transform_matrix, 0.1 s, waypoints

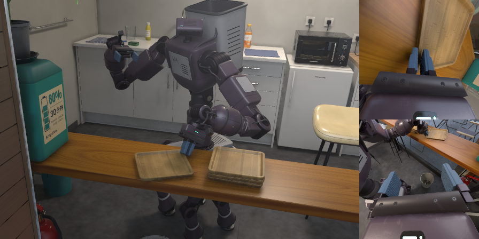R 461 -90 1166, -3 96 -29, 99 7 12, 94. L 515 569 925, 57 27 -78, 82 -31 49, 10. Camera 1222 1597 1574, -51 -77 -38, -84 53 4
right matrix: -0.130 0.991 -0.032 0.461 0.279 0.068 0.958 -0.090 0.951 0.116 -0.285 1.166; gripper: 0.094
left matrix: 0.114 0.816 0.566 0.515 0.913 -0.311 0.265 0.569 0.392 0.487 -0.780 0.925; gripper: 0.010

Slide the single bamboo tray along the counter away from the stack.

right matrix: -0.130 0.991 -0.032 0.461 0.279 0.068 0.958 -0.090 0.952 0.115 -0.285 1.165
left matrix: 0.234 0.773 0.590 0.535 0.892 -0.412 0.186 0.545 0.387 0.483 -0.786 0.925; gripper: 0.000
